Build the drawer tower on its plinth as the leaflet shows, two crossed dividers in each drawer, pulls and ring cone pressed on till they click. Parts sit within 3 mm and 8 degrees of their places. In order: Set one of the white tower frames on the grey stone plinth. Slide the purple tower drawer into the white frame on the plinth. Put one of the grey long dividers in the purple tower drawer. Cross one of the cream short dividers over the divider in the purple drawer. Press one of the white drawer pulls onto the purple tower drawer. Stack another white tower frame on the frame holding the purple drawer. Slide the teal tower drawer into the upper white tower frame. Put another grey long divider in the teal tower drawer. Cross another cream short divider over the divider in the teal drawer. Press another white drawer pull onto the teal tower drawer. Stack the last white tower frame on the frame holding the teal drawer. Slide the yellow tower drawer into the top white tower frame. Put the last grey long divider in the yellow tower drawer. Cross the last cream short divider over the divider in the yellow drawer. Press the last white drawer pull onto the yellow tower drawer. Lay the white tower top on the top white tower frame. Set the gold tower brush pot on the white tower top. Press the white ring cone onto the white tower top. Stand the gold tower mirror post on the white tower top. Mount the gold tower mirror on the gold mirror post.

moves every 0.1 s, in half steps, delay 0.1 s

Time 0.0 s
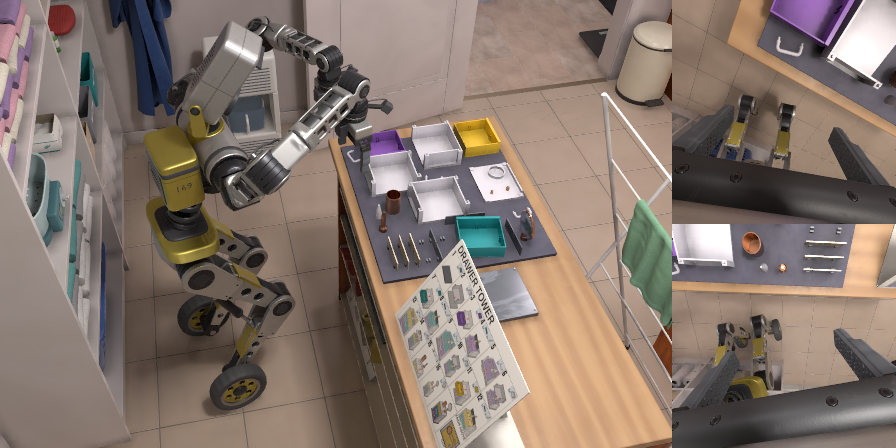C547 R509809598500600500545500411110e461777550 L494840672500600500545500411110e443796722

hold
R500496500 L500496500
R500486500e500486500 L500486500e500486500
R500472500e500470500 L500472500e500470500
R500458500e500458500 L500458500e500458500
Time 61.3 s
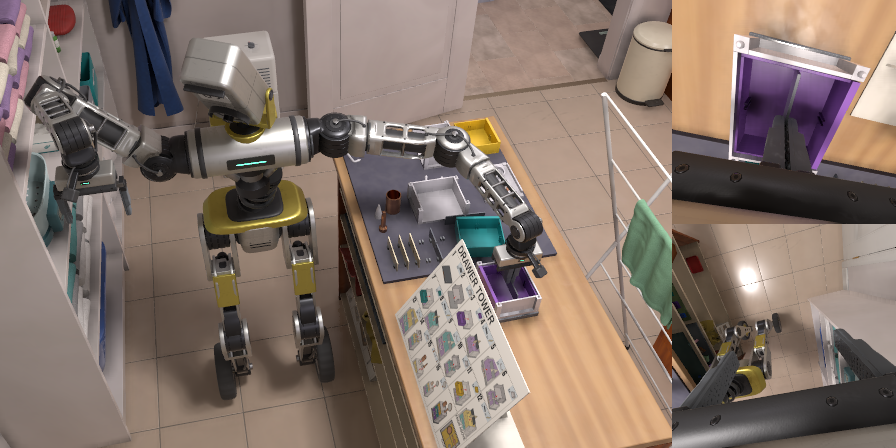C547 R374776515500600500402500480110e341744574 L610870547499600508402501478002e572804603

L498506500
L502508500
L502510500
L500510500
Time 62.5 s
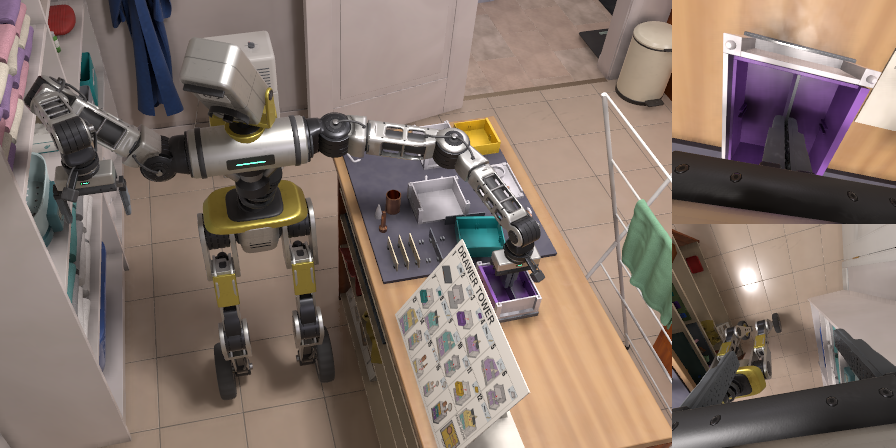C547 R374776515500600500402500480110e341744574 L610874547499600507402501478002e572805602

L500500500
L500496500
hold
hold
hold
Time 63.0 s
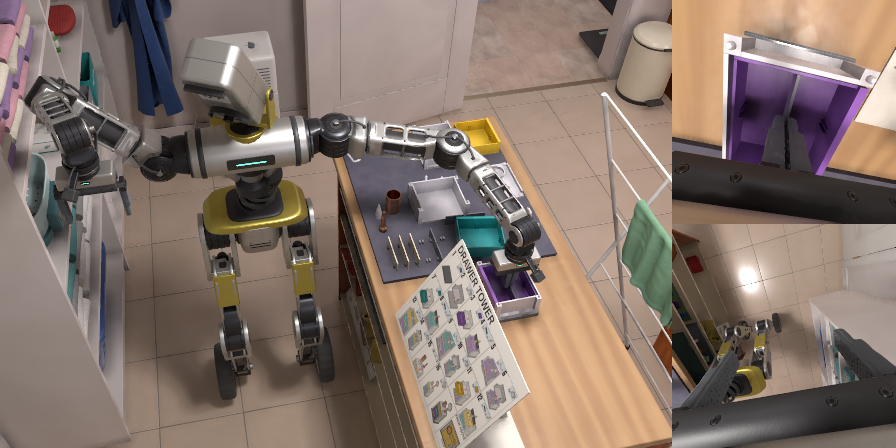C547 R374776515500600500402500480110e341744574 L610874547499600508402501478002e572805602

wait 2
L500502500
hold
L498504500
hold
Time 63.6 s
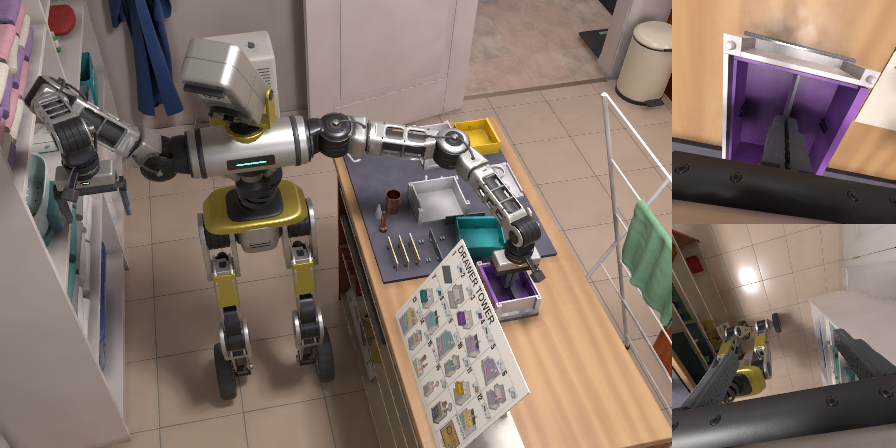C547 R374776515500600500402500480110e341744574 L610874547499600507402501478002e572805602

L500502502
L502502502
L504502502500500500500
L502504502
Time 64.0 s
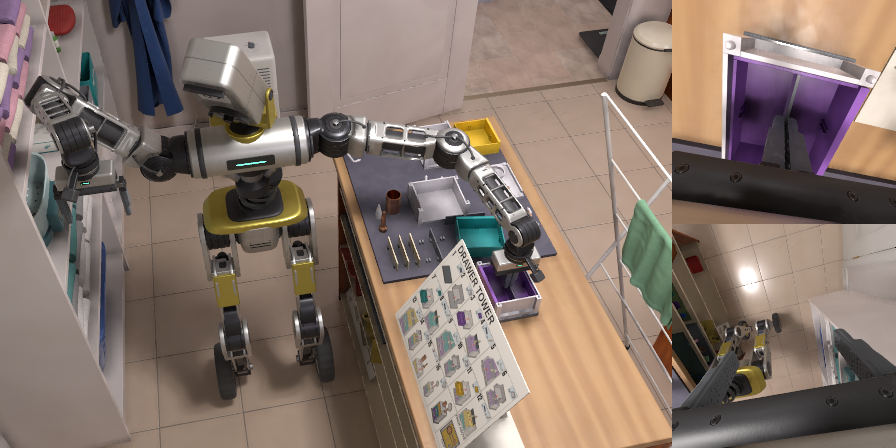C547 R374776515500600500402500480110e341744574 L610874547499600507402501479002e572805602

hold
hold
hold
hold
L500504500
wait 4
L500500500500500500500
hold
hold
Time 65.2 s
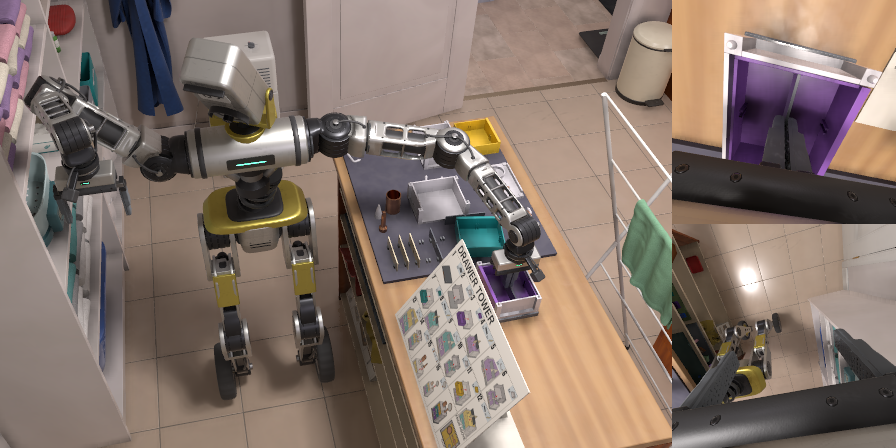C547 R374776515500600500402500480110e341744574 L610875547499600506402501478002e572805603

hold
L500500498500500500511
hold
hold
hold
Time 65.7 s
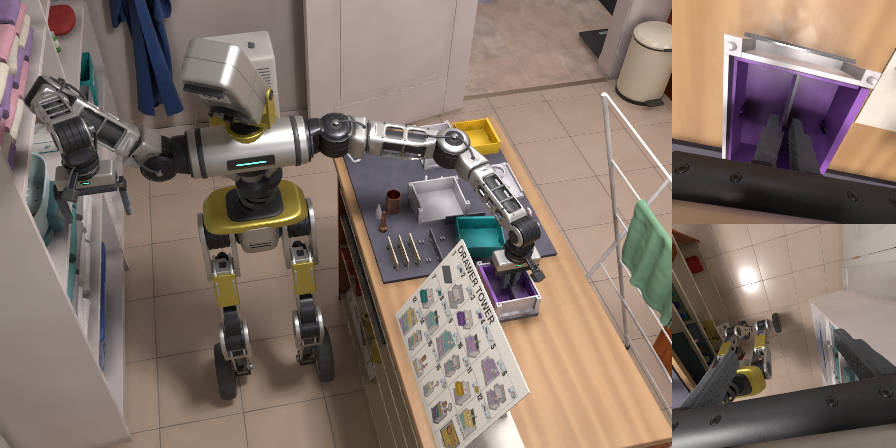C547 R374776515500600500402500480110e341744574 L610875547499600506402501478013e572805602

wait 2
L500482502
L500460502
L500434502
L496422500500500502503
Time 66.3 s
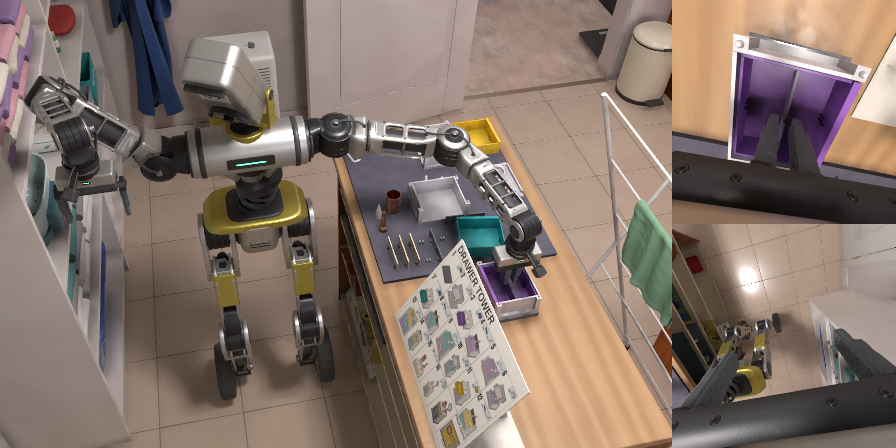C547 R374776515500600500402500480110e341744574 L610869547499600506402501478013e572804603

L486426508
L468440516500500500500
L442468530
L420496542498500500500
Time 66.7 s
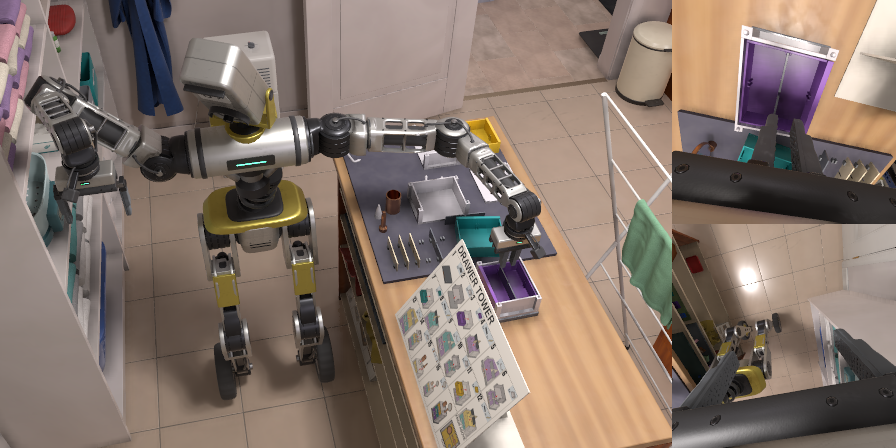C547 R374776515500600500402500480110e341744574 L606855549499600506402501478016e572801608

L408510548
L404514550496500502500
L402514550
L402514550498502502500e480492572
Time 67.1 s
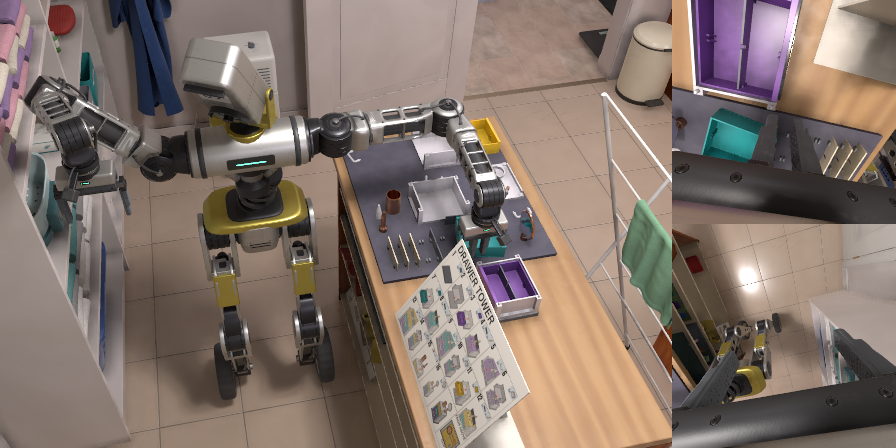C547 R374776515500600500402500480110e341744574 L587856560500600504402501478016e570798626

L402514550498502502500e476492566
L402514548496500502500e474492562
L404514550e474492556
L410516546498500502500e476494546
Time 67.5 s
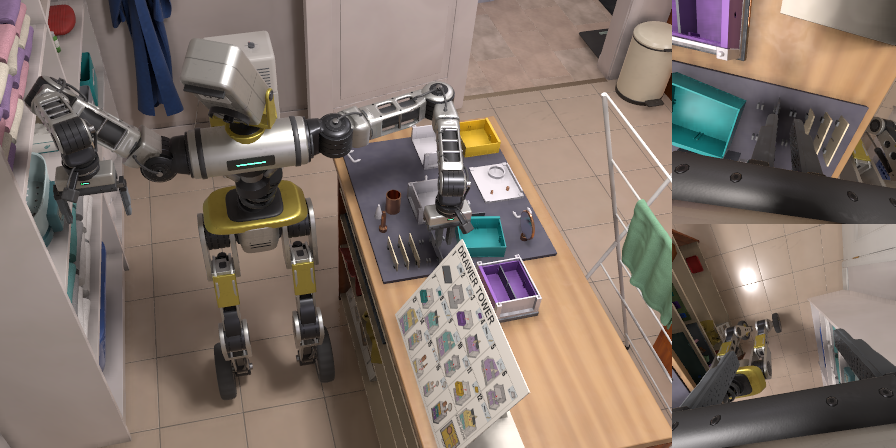C547 R374776515500600500402500480110e341744574 L566859570500600501402500479016e566796640

L430528534
L454540522
L478544512
L492538504
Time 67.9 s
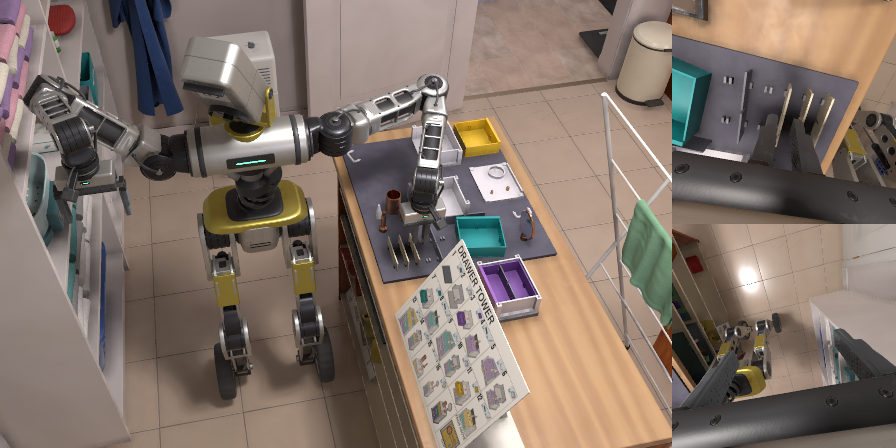C547 R374776515500600500402500480110e340743574 L553865577500600501402500479016e562795647

L498524502
L500508500
hold
hold
L502514500498502500500
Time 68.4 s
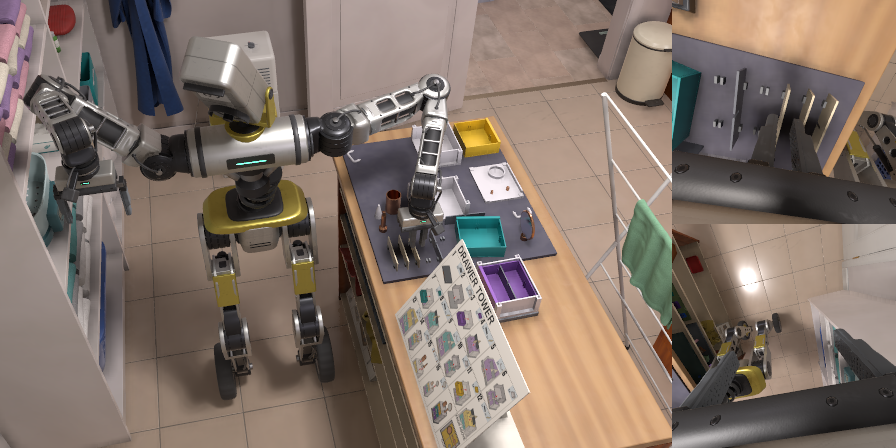C547 R374776515500600500402500480110e340743574 L553869577499600501402500479016e563794646

L502528500
L500538500
L500542500
L500536500
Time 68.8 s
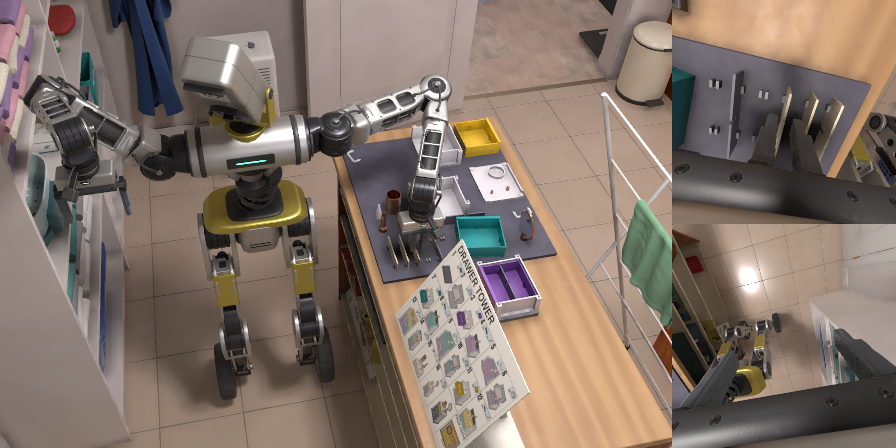C547 R374776515500600500402500480110e340743574 L553874577499600500402499480016e563794644

L500524500
L500510500
hold
hold
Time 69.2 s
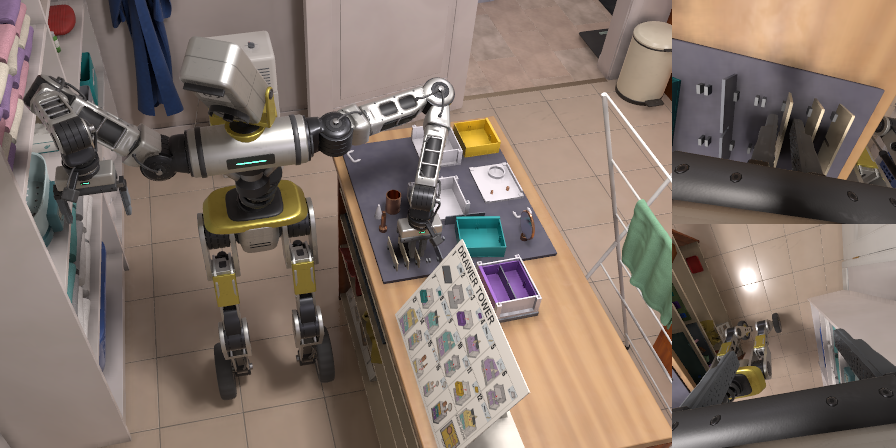C547 R374776515500600500402500480110e340743574 L553880577499600500402499480016e565795642

L500500500500500498484
hold
hold
hold
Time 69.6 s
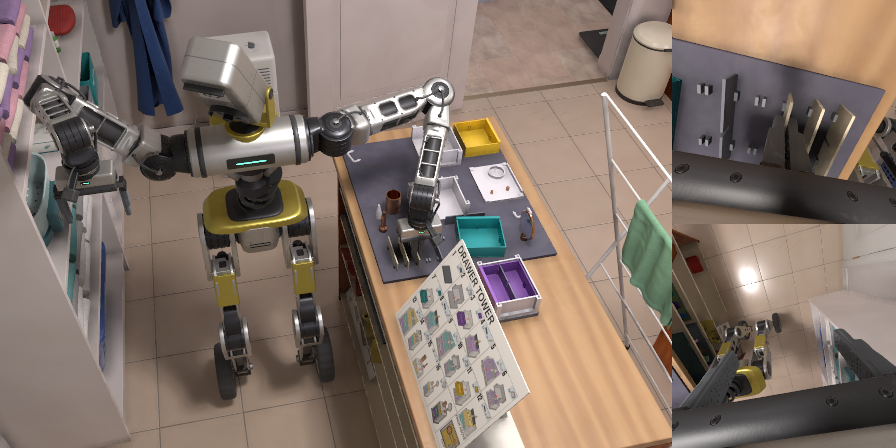C547 R374776515500600500402500480110e340743574 L553880577500600500402500480002e565795642

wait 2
L500482500
L500464500e490502518
L502446500500502500500e486506524
L506440496500506500500e490500518
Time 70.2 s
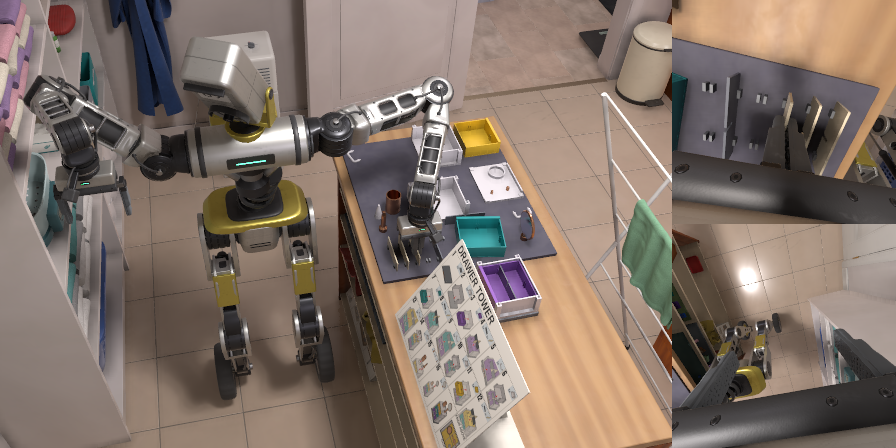C547 R374776515500600500402500480110e341744574 L553876577500600500402500480002e564794644

L522448486500520500500e498500504
L544464474502536500500e510504482
L564476462502554500500e518512466
L578480452502566500500
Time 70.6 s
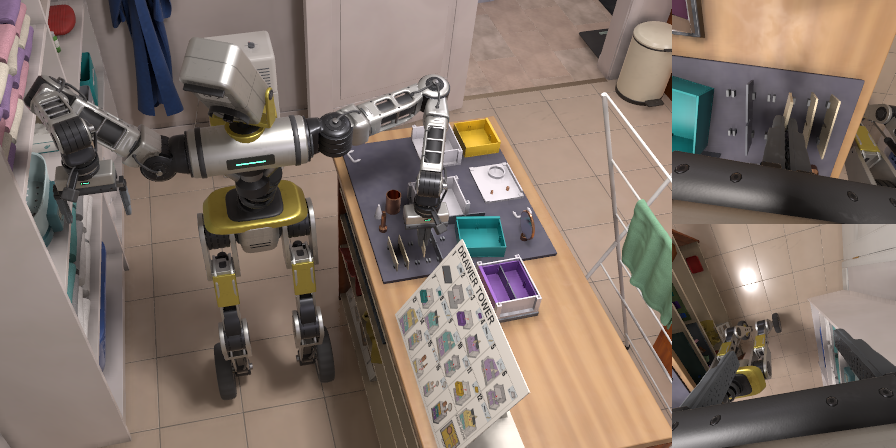C547 R374776515500600500402500480110e341744574 L558866575500600500400500494002e563795645

L584482450502570500500
L586482450502572498500
L586482452500574498500
L586484452500574496500
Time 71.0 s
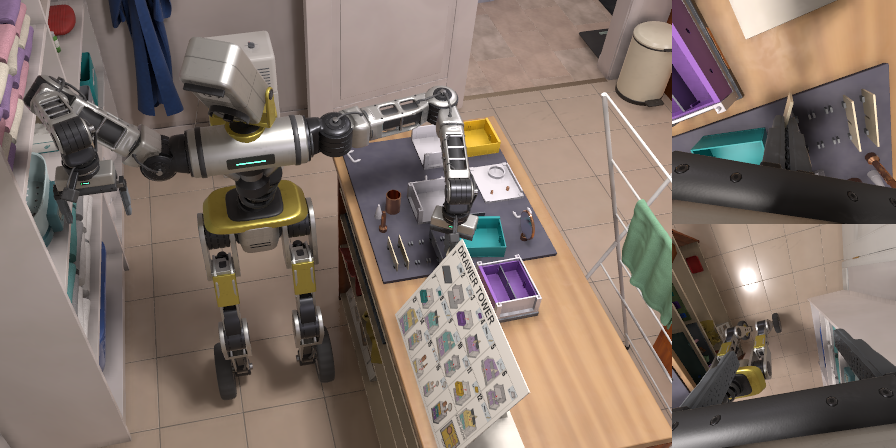C547 R374776515500600500402500480110e341744574 L575861564500600502410499543002e568797634

L586482450500572496500
L584482450502572496500
L582484452500570496500
L574488456500564496500
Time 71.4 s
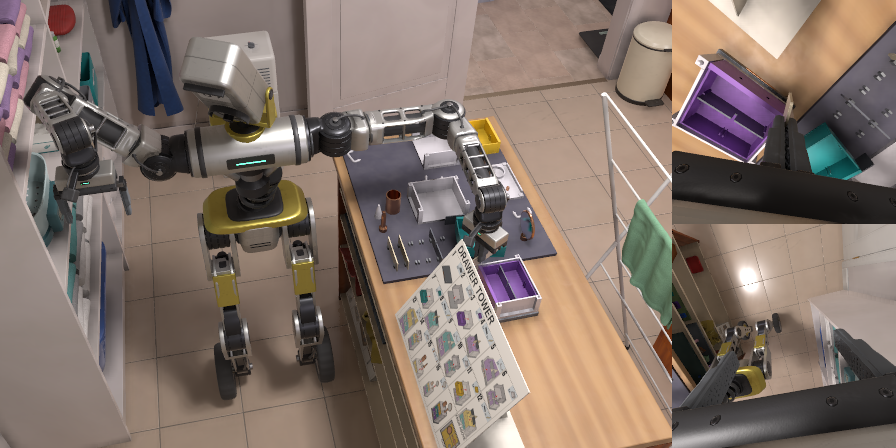C547 R374776515500600500402500480110e341744574 L593857554502600502444500583002e571799622

L556506468500548496500
L536526478500530496500
L520538490500514498500
L508536498
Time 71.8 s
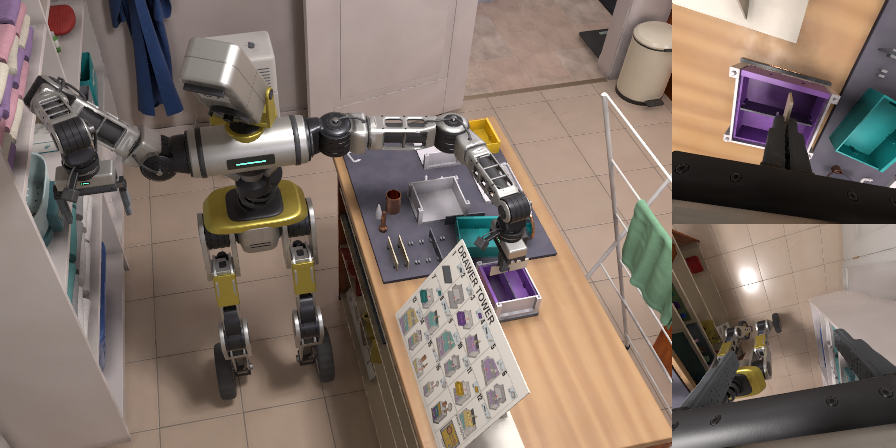C547 R374776515500600500402500480110e341744574 L605859546504600501476500597002e572801611

L502524502
hold
hold
hold
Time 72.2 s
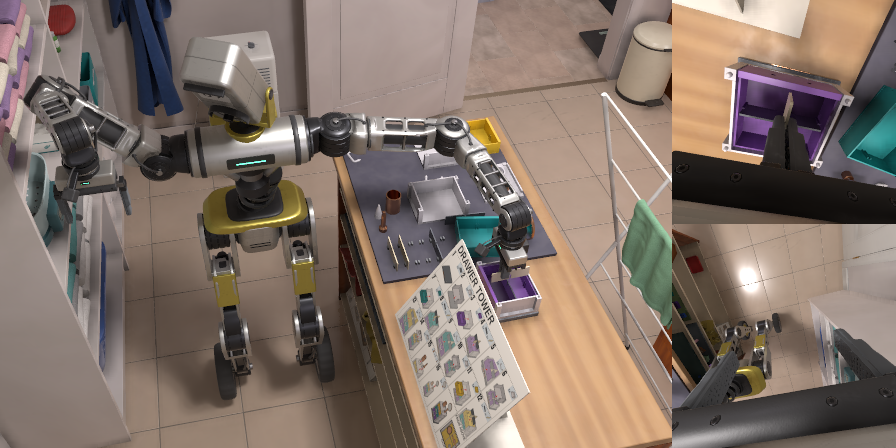C547 R374776515500600500402500480110e341744574 L606864546504600501478500598002e572801610

L498502498
L498506498
L498510498500502500500
L500510500
L500508500
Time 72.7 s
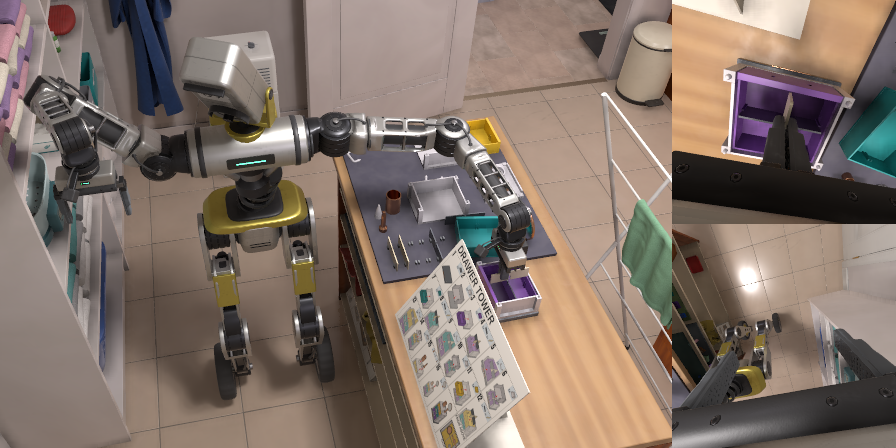C547 R374776515500600500402500480110e341744574 L606865546504600501479500598002e572802610

L498508500
L496508500
L498508500
L500508500
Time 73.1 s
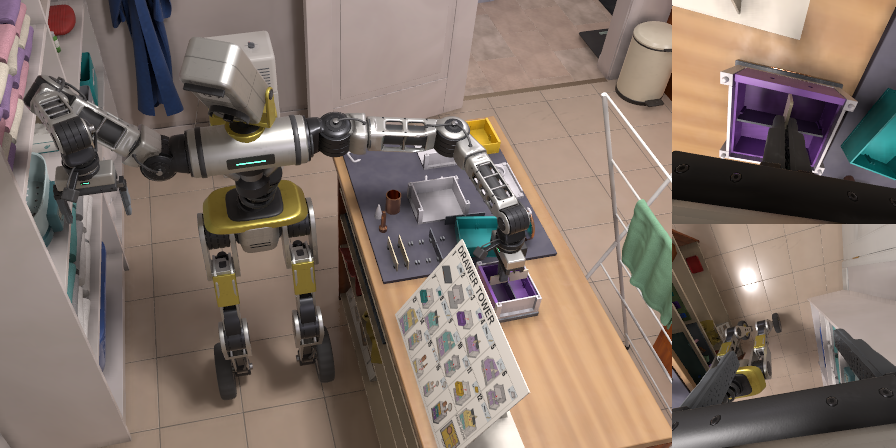C547 R374776515500600500402500480110e341744574 L605867546504600501479500598002e572802610

L500508500500500502500
L502510500500500504500
L502510500498500506500
L502510500498500506500
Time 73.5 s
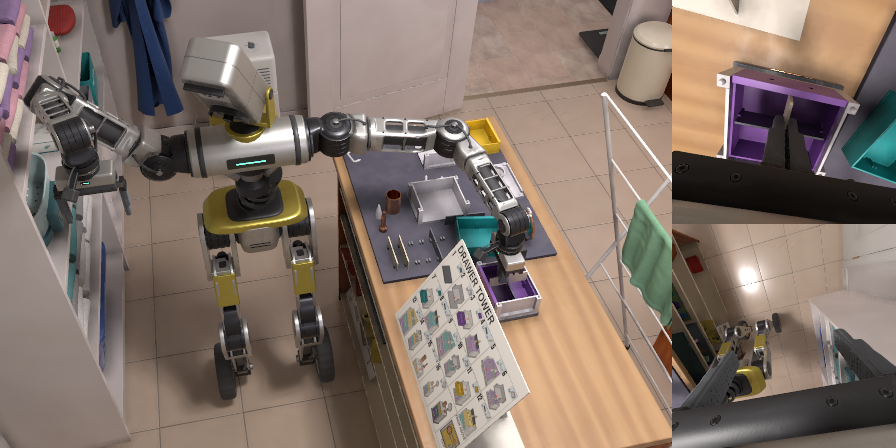C547 R374776515500600500402500480110e341744574 L605869546502600501479500598002e572802609

L502510500
L502508500
L500504502
hold
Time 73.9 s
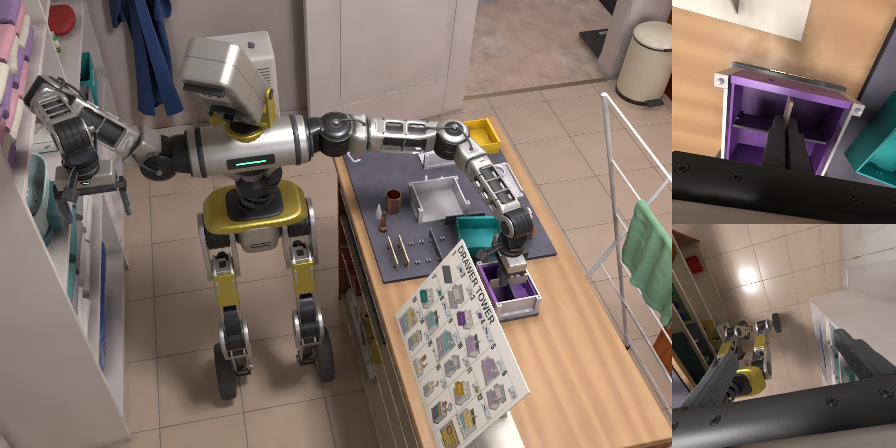C547 R374776515500600500402500480110e341744574 L606870546500600500479500598002e572803608

L500504500
L500506498
L500510500
L500512500
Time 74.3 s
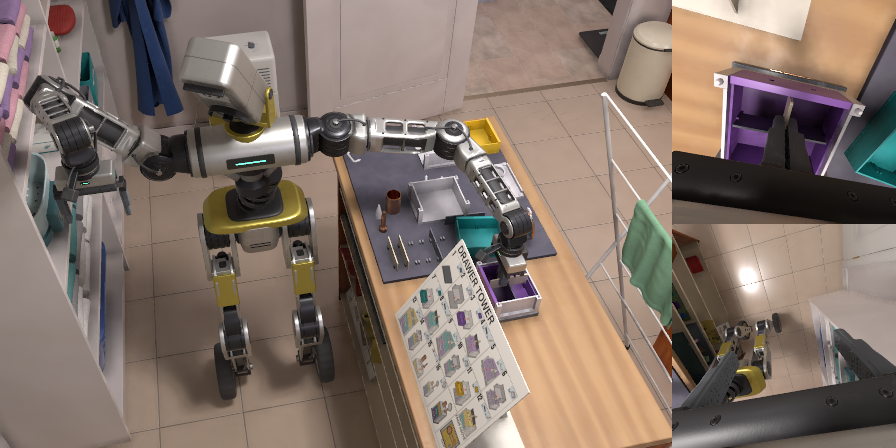C547 R374776515500600500402500480110e341744574 L606870546500600500479500598002e572803608

L500516500
L500518500
L500518502
L502502500500500502500
